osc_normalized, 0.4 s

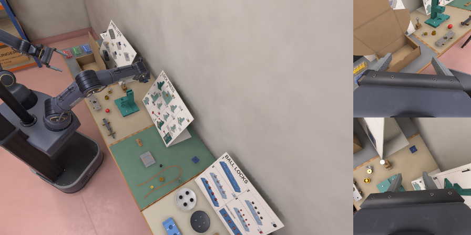R 543 -446 210, 44 22 -87, 55 -83 7, 56. L 393 87 187, 44 -73 -53, -90 -34 -28, 110. Base. Camera -271 -971 1253, 53 15 -84, 45 -89 12

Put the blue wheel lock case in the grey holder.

[0.466, 0.209, -0.061, -0.017, 0.090, 0.326, -0.02, 0.000, 0.000, 0.000, 0.000, 0.000, 0.000, -1.00, 0.000, 0.000, 0.000]
